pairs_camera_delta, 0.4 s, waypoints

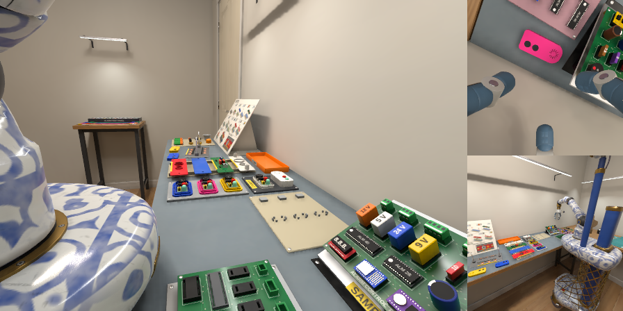R 340 40 103, -2 96 26, -24 -26 94, 62, tips 0 -39 147, 34 19 147, -34 19 147. Base. Camera 265, 2 -97 -26

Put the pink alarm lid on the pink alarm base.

position x=+12 y=+91 z=-1 rotation rx=-0.5 ry=-3.3 rz=-1.4 grip=-1 thumb thumb_x=+0 thumb_y=+1 thumb_z=+0 index index_x=+0 index_y=+0 index_z=+0 middle middle_x=+0 middle_y=+0 middle_z=+0 | base forward=+0 left=+0 turn_left=+0.0
